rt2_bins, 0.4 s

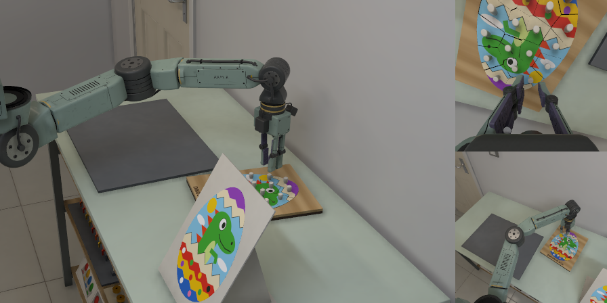R 867 -95 892, 0 0 -100, -32 95 0, 27. Base. Camera 126 -1505 1766, 35 81 -47, 92 -39 2

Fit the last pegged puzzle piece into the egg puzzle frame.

0 128 128 181 128 128 128 171 128 128 128
